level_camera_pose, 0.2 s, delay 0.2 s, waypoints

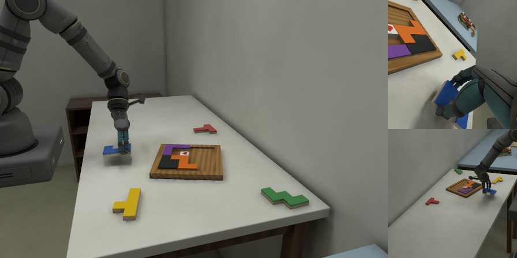R -215 355 791, 1 100 0, 19 0 -98, 50, tips 13 8 105, 17 70 105, 3 71 105. Base. Camera 1188, 0 35 94, 100 0 0
R446589448501600500519500402050t500500500i500500500m500500500 B500500500

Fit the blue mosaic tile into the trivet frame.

R451587448501600500548499412035t501518498i500487499m500494499
